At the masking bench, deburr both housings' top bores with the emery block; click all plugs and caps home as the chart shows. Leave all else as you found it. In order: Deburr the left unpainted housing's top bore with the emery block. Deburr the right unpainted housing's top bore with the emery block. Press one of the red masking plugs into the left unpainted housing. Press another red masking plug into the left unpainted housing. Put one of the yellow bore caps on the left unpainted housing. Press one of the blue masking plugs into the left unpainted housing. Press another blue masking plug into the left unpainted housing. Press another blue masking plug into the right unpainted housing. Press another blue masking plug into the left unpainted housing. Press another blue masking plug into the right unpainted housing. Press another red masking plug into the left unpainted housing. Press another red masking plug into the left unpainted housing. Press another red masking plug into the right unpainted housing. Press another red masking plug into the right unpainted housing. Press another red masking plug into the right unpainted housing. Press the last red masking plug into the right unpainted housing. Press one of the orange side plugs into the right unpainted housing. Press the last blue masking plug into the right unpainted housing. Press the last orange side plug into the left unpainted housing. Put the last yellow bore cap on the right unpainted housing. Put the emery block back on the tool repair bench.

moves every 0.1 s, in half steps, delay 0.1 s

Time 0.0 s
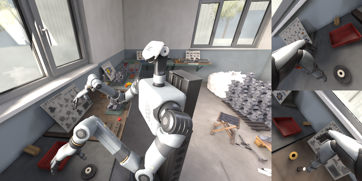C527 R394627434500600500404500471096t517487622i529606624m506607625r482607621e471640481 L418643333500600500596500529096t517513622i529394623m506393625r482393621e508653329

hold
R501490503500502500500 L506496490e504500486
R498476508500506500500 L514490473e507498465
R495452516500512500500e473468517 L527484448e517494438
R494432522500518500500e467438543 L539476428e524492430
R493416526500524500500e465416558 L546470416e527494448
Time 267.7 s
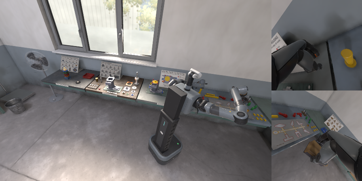C537 R796712495500600500598500518042t516515624i526573625m506573624r485573621e726685413 L761778657499600509510509401030t517476623i526430625m506430625r487459566e673729617

Ri497481495m502491498r502495499 Le500446520
Ri497481495m502491498r502495499 Le504444515
Ri497481495m502491497r502495499 Le504444511
Ri497481495m502490497r502495499 Le508444506
Ri497481495m502490497r502495499 Le511442500
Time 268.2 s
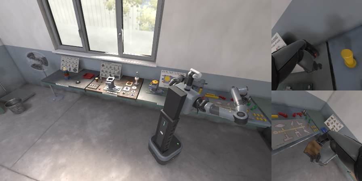C537 R796712495500600500598500518042t516515624i526573625m506573624r485573621e726685413 L761778657499600509510509401030t517476623i526430625m506430625r487459566e674714621

Ri497481495m502491497r502495499 L497498501e514442497
Ri497481495m502491497r502495499 Le514444493
Ri497481495m502491497r502495499 Le514452488
Ri497481495m502491497r502495499 L500498500
Ri497481495m502491497r502495499
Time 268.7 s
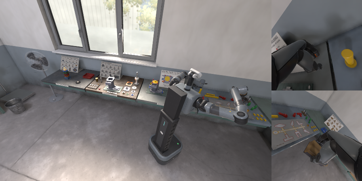C537 R796712495500600500598500518042t516515624i526573625m506573624r485573621e726685413 L761778657499600508510509401030t517476623i526430625m506430625r487459566e678701619

Ri497481495m502491497r502495499
Ri497481495m502491497r502495499
Ri497481495m502491497r502495499
Ri497481495m502491497r502495499 L494500508500504500500
Ri497481495m502491497r502495499 L488504523500508500500
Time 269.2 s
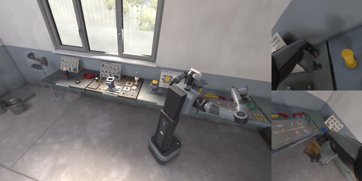C537 R796712495500600500598500518042t516515624i526573625m506573624r485573621e726685413 L761778657499600508510508401030t517476623i526430625m506430625r487459566e678702619

Ri497481495m502491497r502495499 L476510544500514500500
Ri497481495m502491498r502495499 L466514564500522500500e456492531
Ri497481495m502491498r502495499 L460516577500528500500e451490533
Ri497481495m502491497r502495499 L460518583501530498500
Ri497481495m502490497r502495499 L465518576501528498500
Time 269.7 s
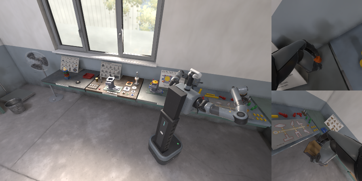C537 R796712495500600500598500518042t516515624i526573625m506573624r485573621e726685413 L752782675501600509488509401030t517476623i526430625m506430625r487459566e666701627

Ri497481495m502490497r502495499 L469518567500524500500
Ri497481495m502491497r502495499 L479518550500516500500
Ri497481495m502491497r502495499 L489522526501508498500
Ri497481495m502491497r502495499 L497518507
Ri497481495m502491497r502495499 L499508502500500500500
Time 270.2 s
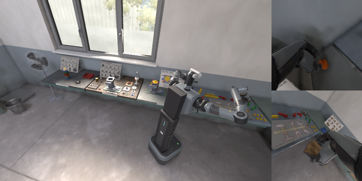C537 R796712495500600500598500518042t516515624i526573625m506573624r485573621e726685413 L747787685502600509476509403030t517476623i526430625m506430625r487459566e661704630

Ri497481495m502491497r502495499 L500500500
Ri497481495m502491497r502495499
Ri497481495m502491497r502495499
Ri497481495m502491497r502495499
Ri497481495m502491497r502495499 L500502500
Ri497481495m502491497r502495499 L497510497
Ri497481495m502491497r502495499 L495520496t500497500i500503500m500503500
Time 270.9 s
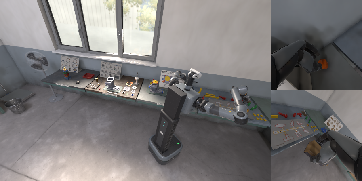C537 R796712495500600500598500518042t516515624i526573625m506573624r485573621e726685413 L747788685502600509476509403030t517476623i526430625m506430625r487459566e661705630

Ri497481495m502491497r502495499 L497526497t500496500i500504500m500505500
Ri497481495m502491498r502495499 L498524499t500496500i500505500m500505500
Ri497481495m502491498r502495499 L500514500t500496500i500505500m500505500
Ri497481495m502491497r502495499 Li500505500m500505500
Rt503535491i497481495m502490497r502495499 Lt500497500i500505500m500505500
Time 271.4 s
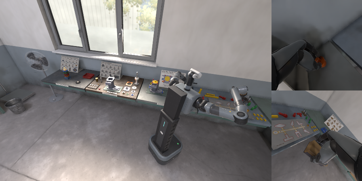C537 R796712495500600500598500518042t516515624i526573625m506573624r485573621e726686413 L747793685502600509476509403018t517471623i525436625m506436625r487459566e662707630

Ri497481495m502490497r502494499 Lt500497500i500505500m500505500
Ri497481495m502491497r502494499 Lt500496500i500505500m500505500
Ri497481495m502491497r502494499 Lt500501500m500506500
Ri497481495m502491497r502494499 L499492497t501494499i500503499m500503499e502488501
Ri497481495m502491497r502494498 L498478495499500497500t502484495i499507497m500506496r500500498
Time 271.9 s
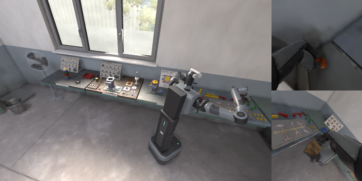C537 R796712495500600500598500518042t516515624i526573625m506573624r485573621e726685413 L747793685502600509476509403012t517471624i524442625m506443626r487459566e662707630

Ri497481495m502491497r502494498 L495458487494502493500t503474490i499510495m500509494r500500497
Ri497481495m502491497r502494499 L488442473488504486500t502475490i499511495m500510494
Ri497481495m502491497r502495499 L479430463483504479500t502475490i499513495m500511494r500500497
Ri497481495m502491497r502495499 L474424458478506475500t502477491m500512494r500500497
Ri497481495m502491497r502494499 L474422458476508474500e414450513
